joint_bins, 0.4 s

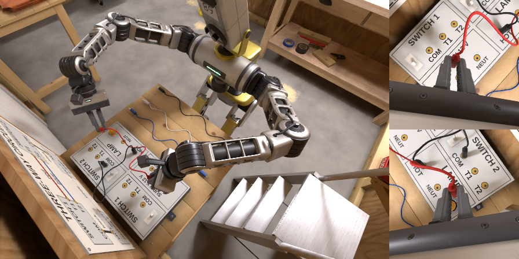R joints 116 32 -104 67 -55 70 -36, 589 -121 133, 26 47 -85, 92 -39 6, 11. L joints 118 36 -106 73 -61 66 -26, 591 145 132, 35 -41 -84, -85 -52 -10, 11. Torso joints 237. Base. Camera 650 340 737, -40 -31 -86, -66 75 4

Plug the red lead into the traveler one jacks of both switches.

94 120 151 87 147 100 101 0 99 122 138 103 144 80 119 0 128 128 128 128
